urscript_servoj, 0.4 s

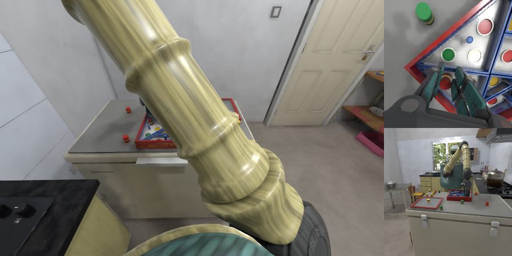R joints 140 -11 -25 102 33 -48 60, 742 -347 914, 0 0 -100, -99 11 0, 25. Torso joints 527. Base. Head -43 40. Camera 113 -58 1386, 57 -52 -64, -68 -74 0
servoj([2.4395, -0.1871, -0.4291, 1.7809, 0.5702, -0.8323, 1.0409])
rq_move(197)
set_torso([0.527])
set_base([0.000, 0.000, 0.0000])
set_head([-0.7425, 0.6965])

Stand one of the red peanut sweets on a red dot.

servoj([2.4378, -0.1863, -0.4290, 1.7802, 0.5702, -0.8316, 1.0408])
rq_move(163)
set_base([0.000, 0.000, 0.0003])
